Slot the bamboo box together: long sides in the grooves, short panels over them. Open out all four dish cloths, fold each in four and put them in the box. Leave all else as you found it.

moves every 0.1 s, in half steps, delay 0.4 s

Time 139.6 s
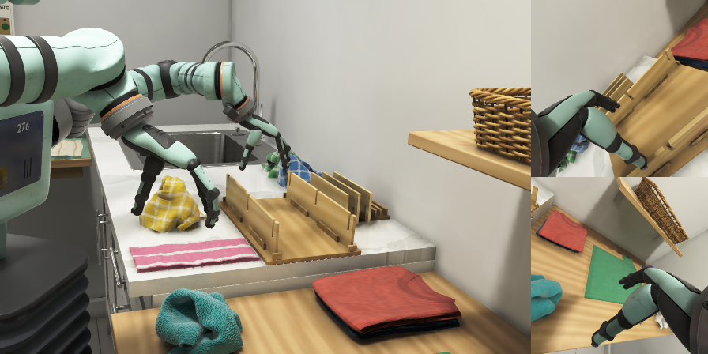C516 R476564421500600500598500479081t513490603i518589604m503590605e411521364 L503580548500600500406500465080t512510603i517413605m503411605e442543604

L545498530t500488500i500510500m500512500
L546498528t500488500i500511500m500512500
L546498528t500489500i500512500m500512500
L548498529t500490500i500512500m500507500
L548498529t500495500i500506500m500505500
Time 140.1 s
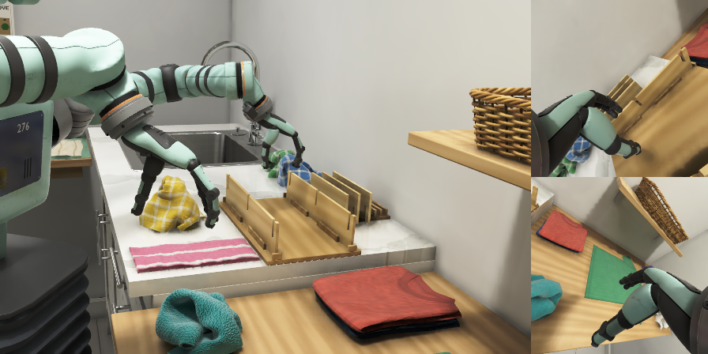C516 R476564421500600500598500479081t513490603i518589604m503590605e411521364 L515580554499600500406499465050t512492605i517428605m503430605e444546603

L546498528t500496500i500505500m500503500
L545496530t501497499i500503499
L545496530t501488496i500510497m500504498
L546498528t500498499i500502499m500501499
L546498528t501492498i500505499m500503499
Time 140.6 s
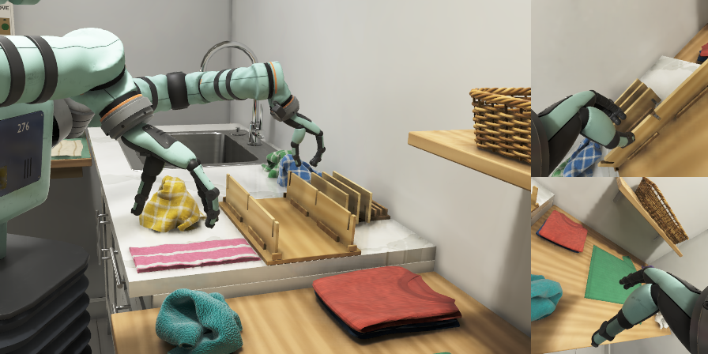C516 R476564421500600500598500479081t513490603i518589604m503590605e411521364 L529581562499600500406499465022t512478605i517444606m503444605e449550599

L545498526t501488496i500507498m500504499
L537504521t501486495i500509497m500505498
L529512515t499508503i500493502m500497501
L522518509
L519520506m500496502
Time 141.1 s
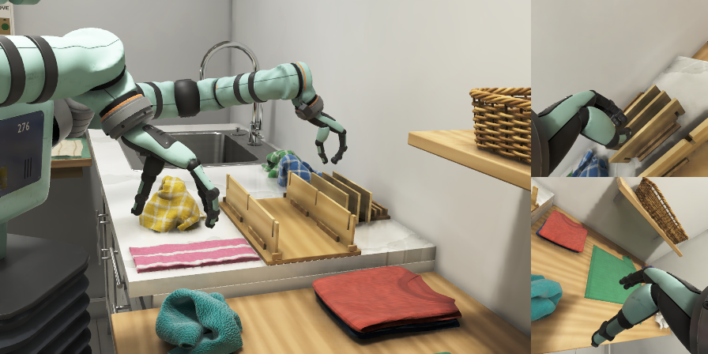C516 R476564421500600500598500479081t513490603i518589604m503590605e411521364 L543581571499600500406499465008t513470602i517451604m503448604e455553593

L518522503t500505501
L516522503
L513516504
L508510502
L502502501
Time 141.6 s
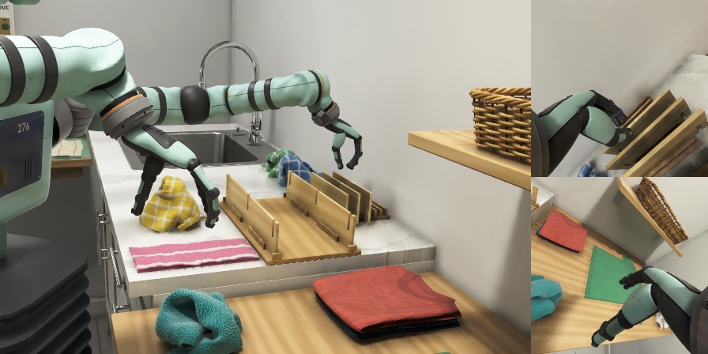C516 R476564421500600500598500479081t513490603i518589604m503590605e411521364 L551586574500600500406500465015t513474604i517446605m503446605e460557588

hold
hold
hold
hold
L498502499t500498500i500502500
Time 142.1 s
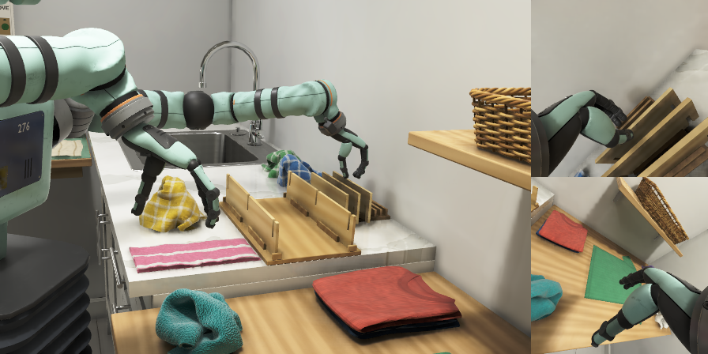C516 R476564421500600500598500479081t513490603i518589604m503590605e411521364 L554590575500600500406500465016t513475604i517446605m503446605e461558587

L498506499t501491498i500506498m500503499
L496512499t500497500i500502500m500501500
L496516499t501491497i500505498m500503499
L496516499t499504501i500498501m500500501
L496516499
L498514499
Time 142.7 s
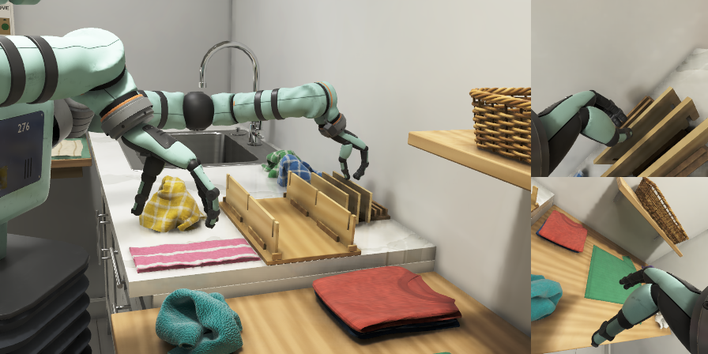C516 R476564421500600500598500479081t513490603i518589604m503590605e411521364 L554592575500600500406500465009t513470604i517450604m503448605e461559587

L498508499
hold
L496498499
hold
hold
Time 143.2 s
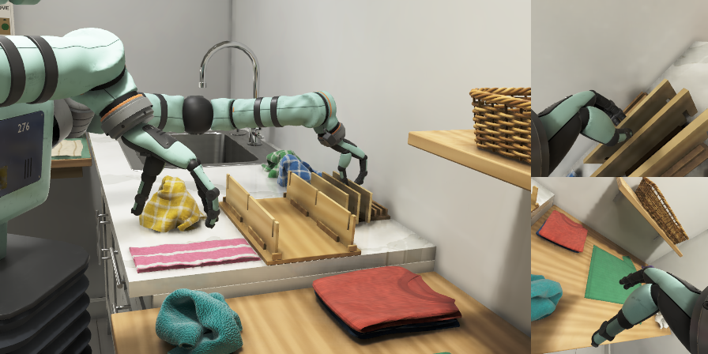C516 R476564421500600500598500479081t513490603i518589604m503590605e411521364 L554597575500600500406500465013t513473604i517448605m503448606e460561587

Lt500497500i500503500m500504500
Lt500495500i500505500m500506500
Lt500495500i500505500m500506500
Lt500495500i500506500m500506500
Li500506500
Lt500498500i500503500m500502499
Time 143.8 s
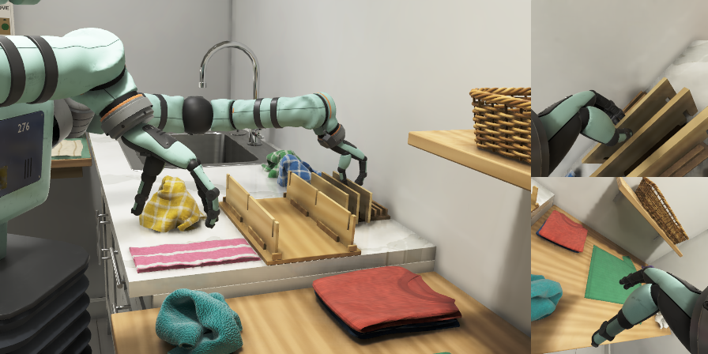C516 R476564421500600500598500479081t513490603i518589604m503590605e411521364 L554598575500600500406500465008t513471605i517450605m503451606e460561587

Lt502485495i500508496m501505497
Lt504473486i499515491m501509494
Lt505466480i498520488m501512493
hold
Lt504468482i498521488m501513493
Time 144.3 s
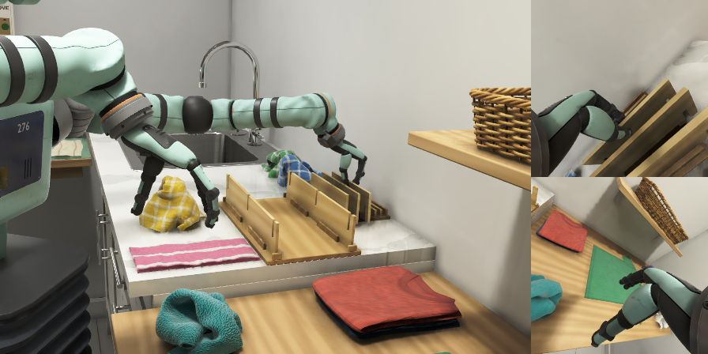C516 R476564421500600500598500479081t513490603i518589604m503590605e411521364 L554597575500600500406500465002t512470605i518455606m503455606e460561587

hold
hold
hold
hold
hold
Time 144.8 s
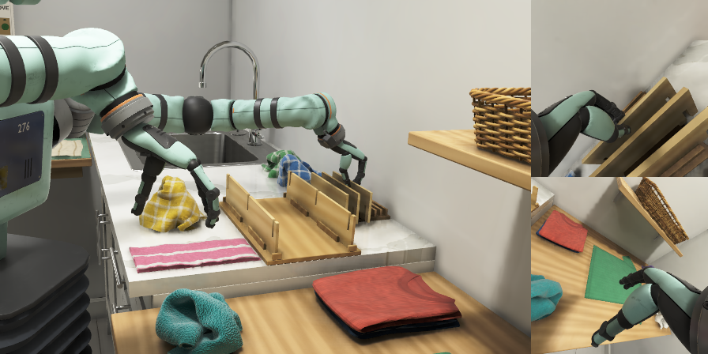C516 R476564421500600500598500479081t513490603i518589604m503590605e411521364 L554598575500600500406500465000t512467604i518455605m501455605e460561587

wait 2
L494490498
L494486498
L497482497
L499478498
L496476499
L496474499
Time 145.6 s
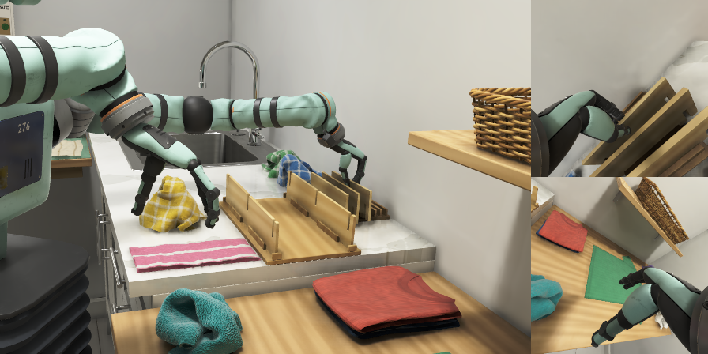C516 R476564421500600500598500479081t513490603i518589604m503590605e411521364 L554597575500600500406500466000t512467604i517455605m501455605e460561587

L496470499
L496464499
L498458499
L498452499
L496448499
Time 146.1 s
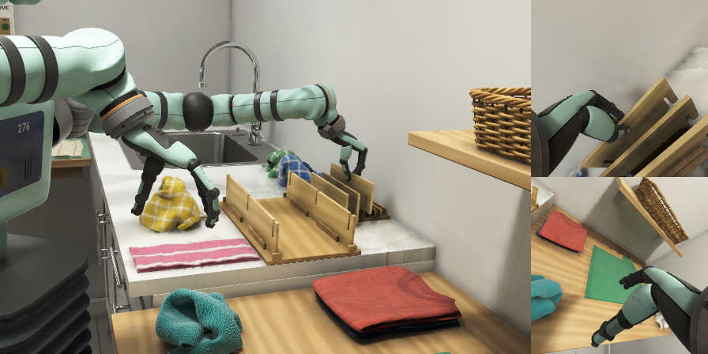C516 R476564421500600500598500479081t513490603i518589604m503590605e411521364 L554591575500600500406500465000t512467604i517455605m501455605e461559587

L496450499
L496460499
L496470499
L498482499
hold
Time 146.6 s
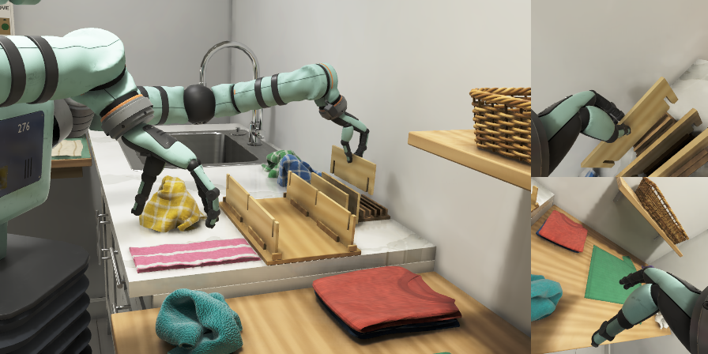C516 R476564421500600500598500479081t513490603i518589604m503590605e411521364 L554579575500600500406500465000t512467604i517455605m501455605e462554586

hold
hold
L493496489500506500500
L488496478500514500500
L485494466500522500500t504468482m503513493
L481494459500528500500
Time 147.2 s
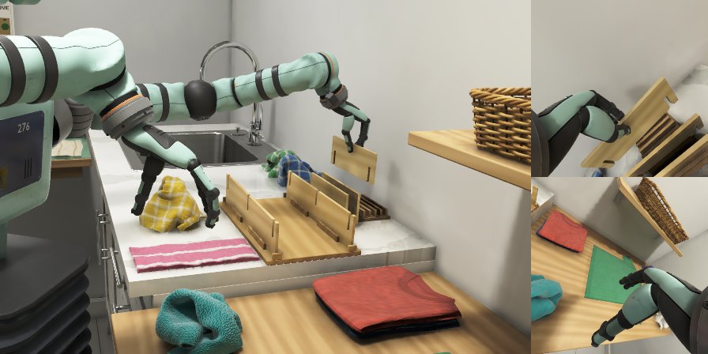C516 R476564421500600500598500479081t513490603i518589604m503590605e411521364 L554575575500600500406500465000t512467604i517455605m501455605e463552585

L479494456500530500500
L481494457498530499500m499512494
L482494455498532499500
L480494454500532500500
L479494456500530500500
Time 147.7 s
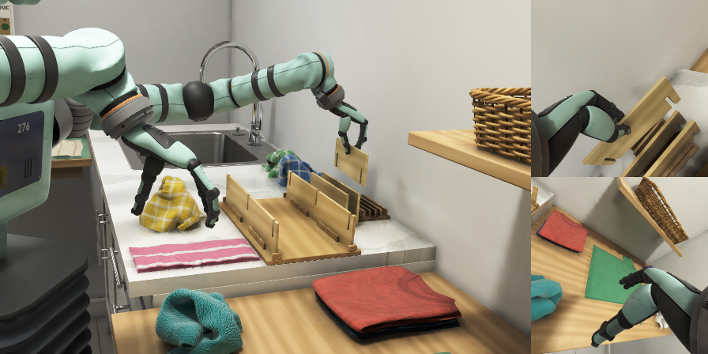C516 R476564421500600500598500479081t513490603i518589604m503590605e411521364 L551575567500600500401500483000t512467604i517455605m506455606e461553588

L481494457498530499500
L482496455498530499500
L479496456500530500500
L481494457500530500500t506468482m497513493
L482494455499530502500
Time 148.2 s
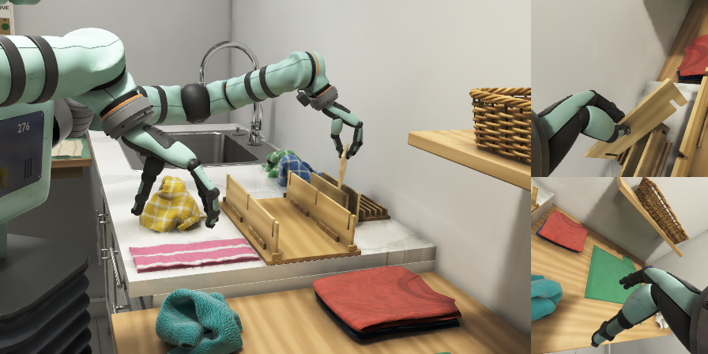C516 R476564421500600500598500479081t513490603i518589604m503590605e411521364 L546575555501600500401501513000t512467604i518456605m508454606e460555589

L480494454499530502500
L479494456498530499500
L481494457498530499500
L481494457500530500500i498520489m497514492
L481494457500530500500
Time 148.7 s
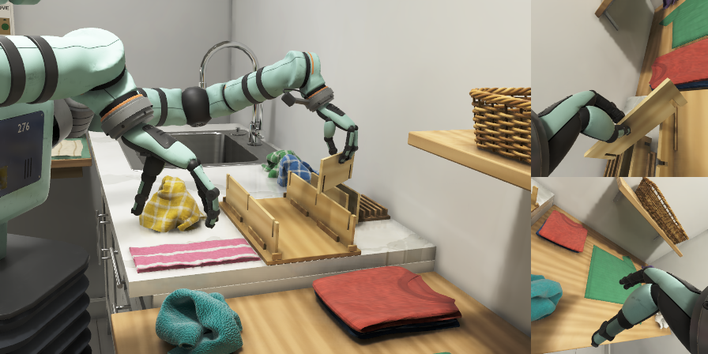C516 R476564421500600500598500479081t513490603i518589604m503590605e411521364 L541574543500600500409500541000t512467604i518456605m507454606e461557587

L479494456498530499500
L480496454498530499500t507468481
L481496457500530500500
L481496457500530500500
L481494457500530500500m496515491
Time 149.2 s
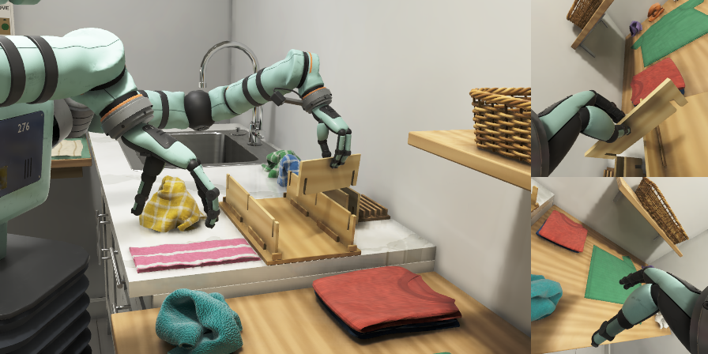C516 R476564421500600500598500479081t513490603i518589604m503590605e411521364 L536574531500600499425501566000t512467604i518456605m508454606e463558583

L479494456500530500500
L479494456500530500500
L481494457498530499500
L483498459499528502500
L486504469499520502500
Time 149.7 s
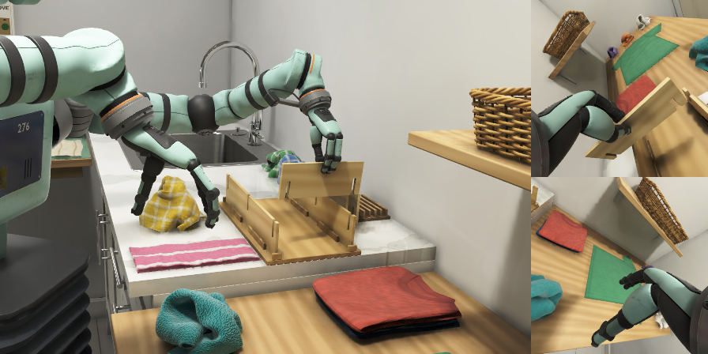C516 R476564421500600500598500479081t513490603i518589604m503590605e411521364 L531573519500600499447501585000t513467604i518455605m507454606e467560578

L491510483498512499500
L493512494500506500500
L496510499500502500500
hold
hold
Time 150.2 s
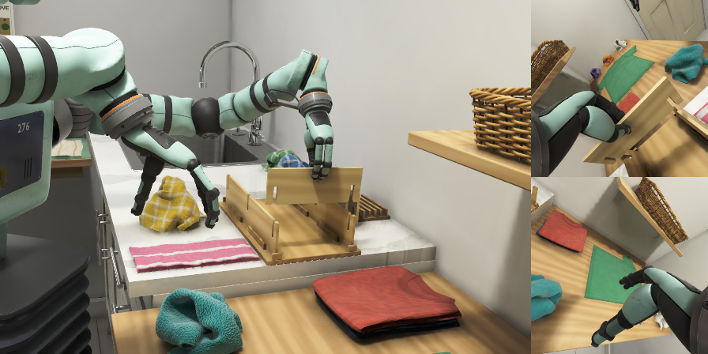C516 R476564421500600500598500479081t513490603i518589604m503590605e411521364 L527574509500600499468501595000t513467604i518455605m506455606e470561572

hold
hold
Lt507468481
L498498501
hold
hold
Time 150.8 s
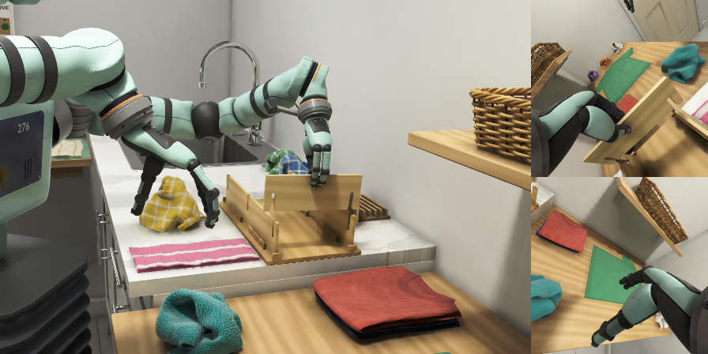C516 R476564421500600500598500479081t513490603i518589604m503590605e411521364 L527576508500600498470501595000t513467604i518455605m506455606e469562572

hold
L498498499
L499502502499498498500
L499504502497498495500
L499504502497496495500
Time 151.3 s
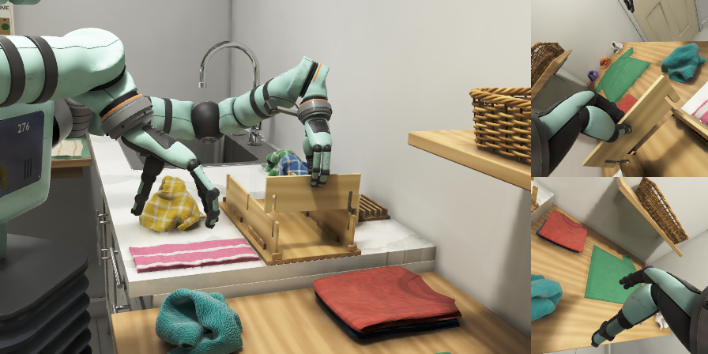C516 R476564421500600500598500479081t513490603i518589604m503590605e411521364 L527577508500600498470501595000t514467604i518455605m506455605e469562572

L498504501497496495500
L498502501497498497500
hold
L498498499
hold
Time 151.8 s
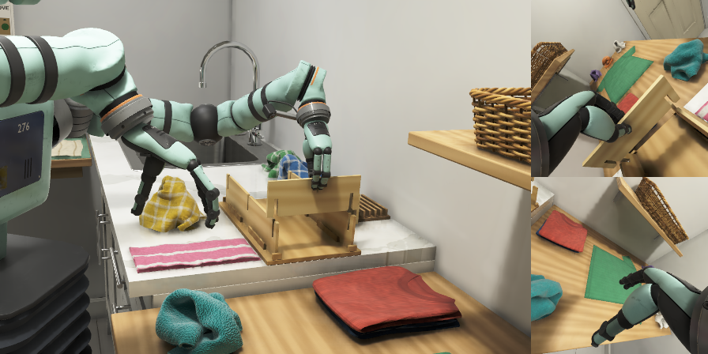C516 R476564421500600500598500479081t513490603i518589604m503590605e411521364 L528578509503600496468504595000t514467604i518455605m506455605e468565573

hold
hold
L498498499500502500500
L498500499500504500500
L496502499
L496504501
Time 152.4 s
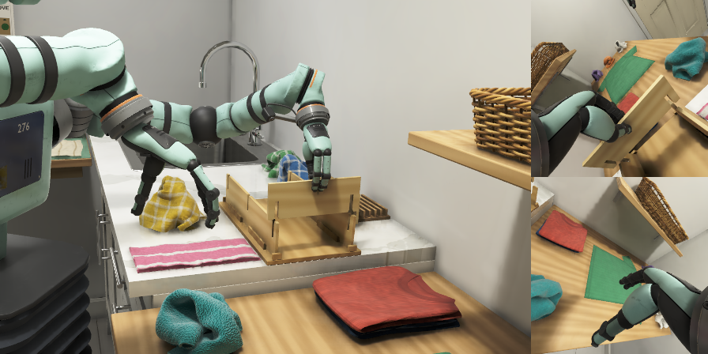C516 R476564421500600500598500479081t513490603i518589604m503590605e411521364 L528579509503600496468505594000t514467604i518455605m506455605e468565574

L498504501
L498504501
L498506499
L498506499
L496508499
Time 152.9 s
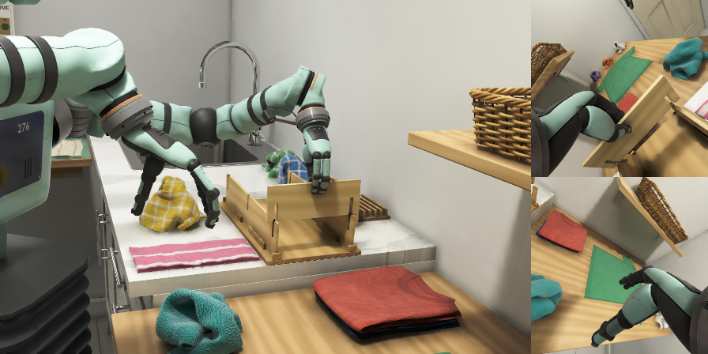C516 R476564421500600500598500479081t513490603i518589604m503590605e411521364 L528580509503600496469505595000t514467604i518455605m506455605e468566573

L496512499
L498514501
L498516501
L496512499
L496510499
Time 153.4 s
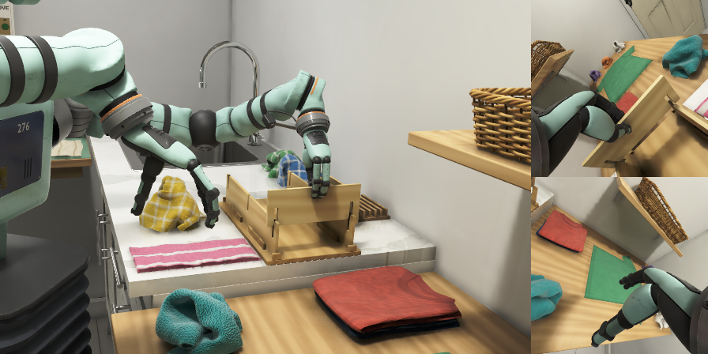C516 R476564421500600500598500479081t513490603i518589604m503590605e411521364 L528583508503600495469505595000t514467604i518455605m506455605e467568573

L498506499
L496504499
hold
hold
hold
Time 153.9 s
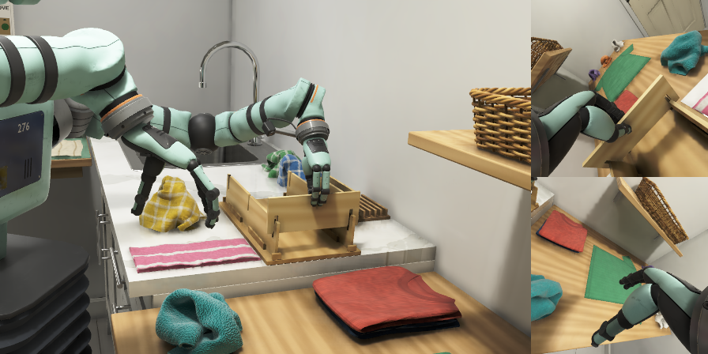C516 R476564421500600500598500479081t513490603i518589604m503590605e411521364 L528587509503600495469505595000t514467604i518455605m506455605e467570574

L498498501501502498500
L498500501
L498502501500502500500
L496504501
L496506499
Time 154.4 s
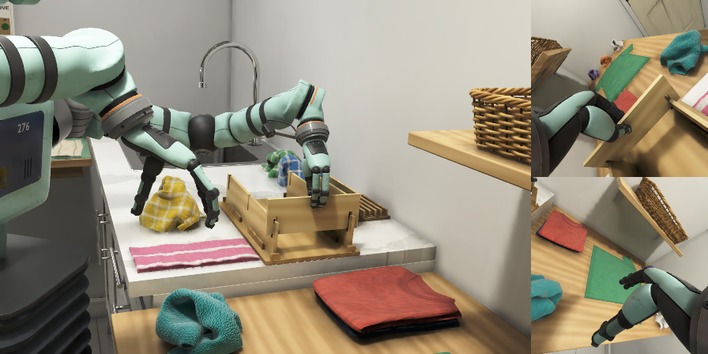C516 R476564421500600500598500479081t513490603i518589604m503590605e411521364 L528587509504600496470505595000t514467604i518455605m506455605e467570574

L496506499
L496508499
L496508499
L498508501
L499508502
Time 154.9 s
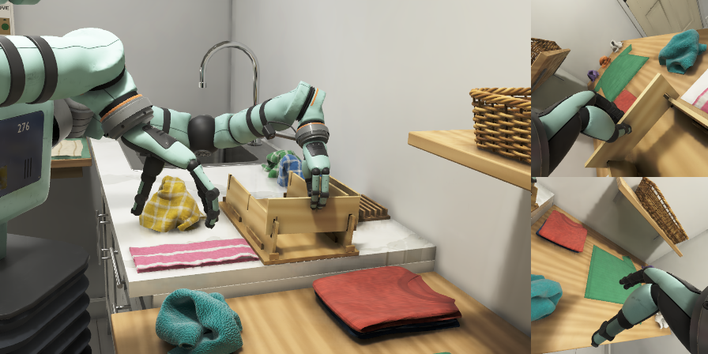C516 R476564421500600500598500479081t513490603i518589604m503590605e411521364 L528588509504600495471505596000t515467604i518455605m506455605e467570574

L502508501
L502510501
L498506501
L496502501
L496502501
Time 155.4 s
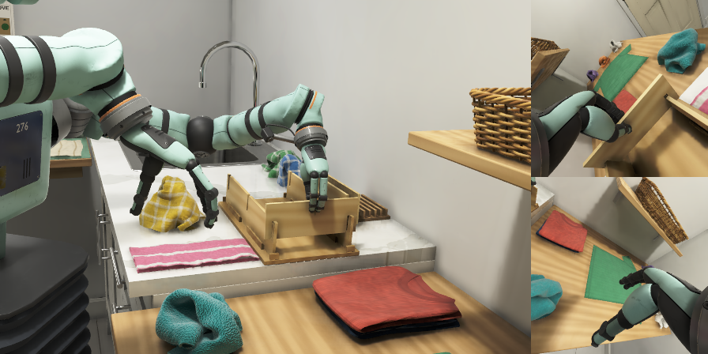C516 R476564421500600500598500479081t513490603i518589604m503590605e411521364 L528590508503600496471505596000t515467604i518455605m506455605e466572574

hold
hold
hold
L498500501500502500500
Li497520489m499515491
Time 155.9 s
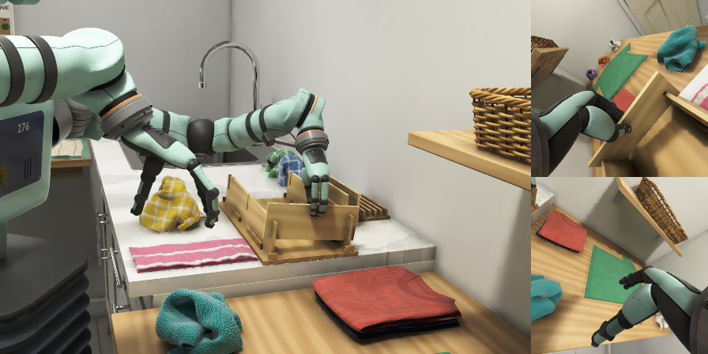C516 R476564421500600500598500479081t513490603i518589604m503590605e411521364 L528591509504600495471505596000t514467604i518455605m506455606e466572574

L498498501500504500500
L498498501501504498500i497520490m499514492
L498498501501504498500m501512494
L498498501501502498500
L496498501501502496500t505469482i497521489m499514491
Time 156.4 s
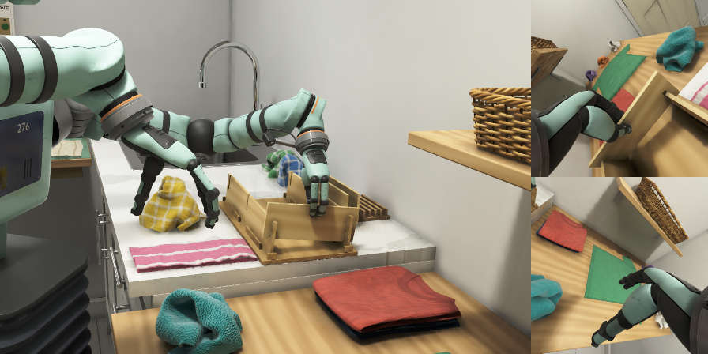C516 R476564421500600500598500479081t513490603i518589604m503590605e411521364 L528591509503600495473505596000t515467604i519455605m503455605e466572573

L496500501504500495500m498516490
L496500501504500495500
L496500501502500494500m500514492
L496500499502500494500
L496500499502500494500t505469482m501512493
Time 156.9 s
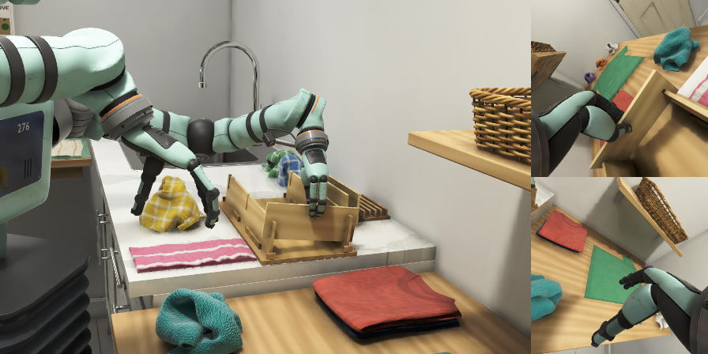C516 R476564421500600500598500479081t513490603i518589604m503590605e411521364 L527591509506600496475505597000t515467604i518454605m505455606e466573574

L498500499502500494500m502511494
Lt505469482m503509495
L498500501
L496500501501498498500t504469482m501512493
L498500499
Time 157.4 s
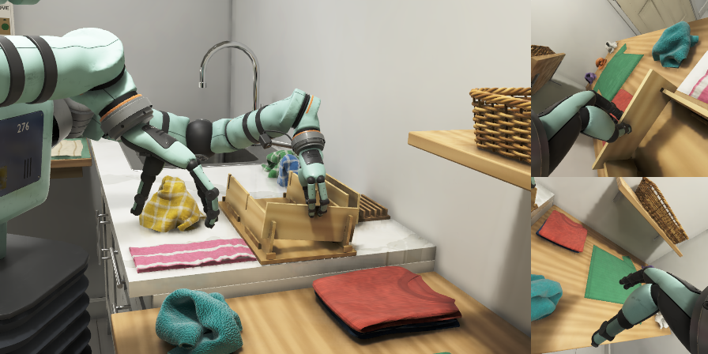C516 R476564421500600500598500479081t513490603i518589604m503590605e411521364 L527592509511599498476505597000t514467604i518454605m501455605e465573575

L498500499
hold
Lt503476488i498517492m500510495
Lt501491497i499506498m500503498
Lt500501500i500499500m500499500
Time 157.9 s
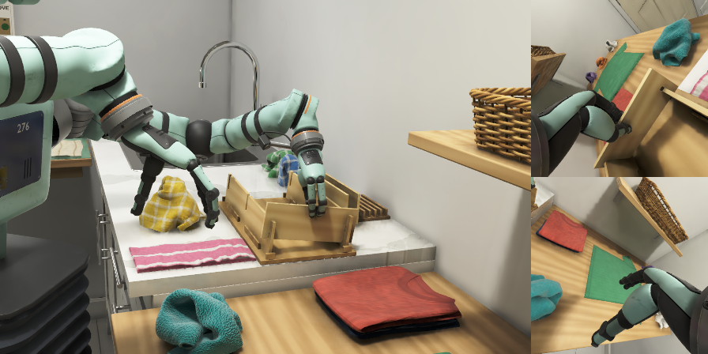C516 R476564421500600500598500479081t513490603i518589604m503590605e411521364 L527592509511599498475505597000t515467604i518454605m503455606e465573575

Lt500501500i499499500
Lt500501500i500498500m500498500
Lt500502500i500498500m501498500
Lt500505500i500495500m501493500
Lt499507500i500494500
Lt499505500
Lt499502500m499498499
hold
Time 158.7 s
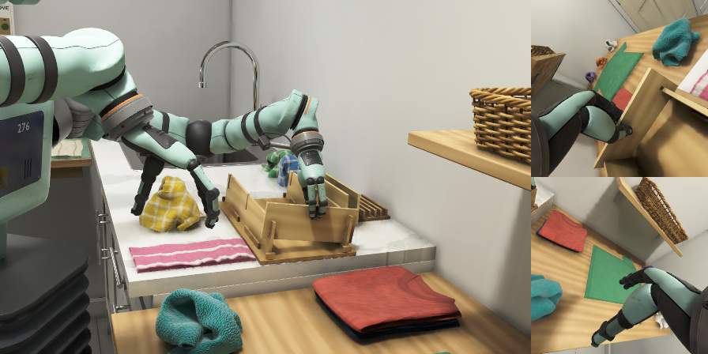C516 R476564421500600500598500479081t513490603i518589604m503590605e411521364 L527592509512599498475505597006t515470604i518451606m504452606e465574575

Lt499500500
hold
L494496498
L488494497499500502500
L479492494499500504500
L471492492498500506500
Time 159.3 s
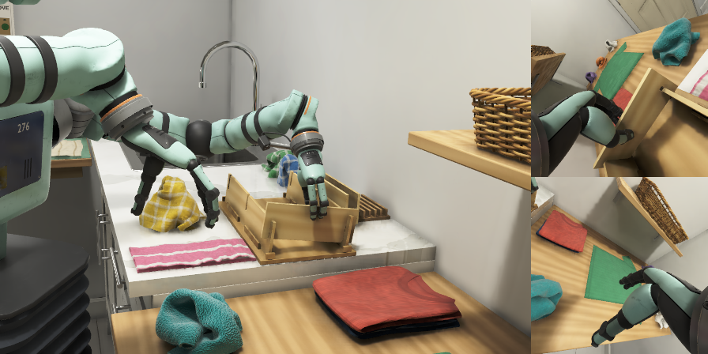C516 R476564421500600500598500479081t513490603i518589604m503590605e411521364 L527592509512599498475505597017t513476604i518446606m503446605e465574575

L469492491498498508500
L469492491498498508500
L469492491498500508500
L469492491498500508500
L475492493
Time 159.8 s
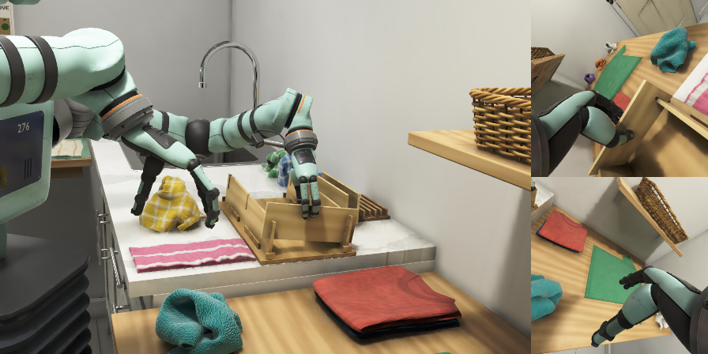C516 R476564421500600500598500479081t513490603i518589604m503590605e411521364 L522591507507600497474505596017t513476604i518446606m503446605e464573577

L483494495499500504500
L490496497
hold
hold
Lt500497500i500505499m500502500
